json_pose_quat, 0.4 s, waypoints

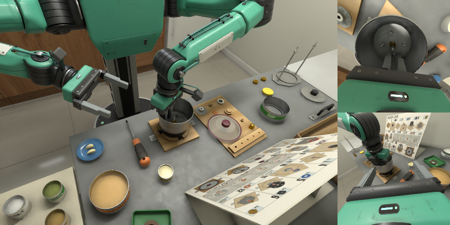R 507 -168 183, 63 73 -26, 76 -65 0, 110. L 538 -19 62, 0 0 -100, 46 -89 0, 14. Base. Camera 906 -230 550, -58 35 -74, 46 89 6
{"right": {"position": [0.507, -0.168, 0.183], "rotation": [0.253, -0.722, -0.330, -0.553], "gripper": 0.110}, "left": {"position": [0.538, -0.019, 0.062], "rotation": [0.001, 0.971, 0.238, -0.002], "gripper": 0.014}, "base": [0.000, 0.000, 0.000]}

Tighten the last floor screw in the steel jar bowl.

{"left": {"position": [0.543, 0.013, 0.099], "gripper": 0.019}}
